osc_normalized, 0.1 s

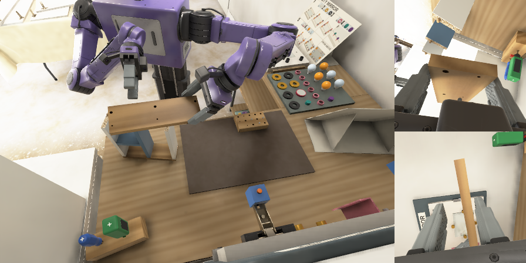R 452 125 422, 92 35 -19, -13 -19 -97, 40. L 451 301 392, 16 -65 -74, 87 45 -21, 79. Base. Camera 794 414 799, -54 -15 -83, -24 97 -2

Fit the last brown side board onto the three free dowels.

[0.000, 0.000, 0.000, 0.000, 0.000, 0.000, 0.14, 0.000, -0.002, 0.009, -0.005, -0.001, -0.014, -0.47, 0.000, 0.000, 0.000]
